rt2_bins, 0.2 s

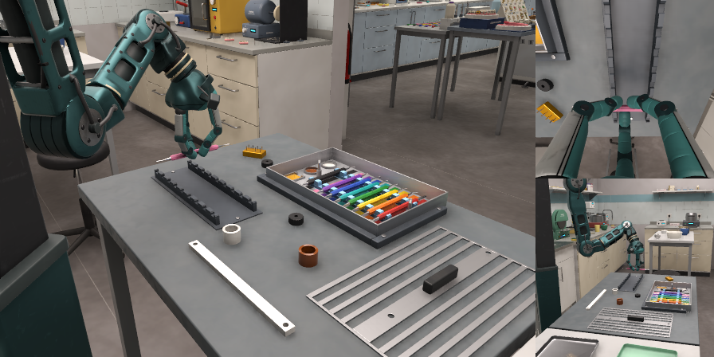R 384 -91 80, 0 0 -100, -30 95 0, 12, tips 0 -13 152, 11 6 152, -15 8 153. Base. Camera -418 -412 402, 89 19 -42, 20 -98 -2

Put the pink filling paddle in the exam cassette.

0 133 95 131 127 129 122 255 128 128 128 128 128 128 128 128 128 128 128 128
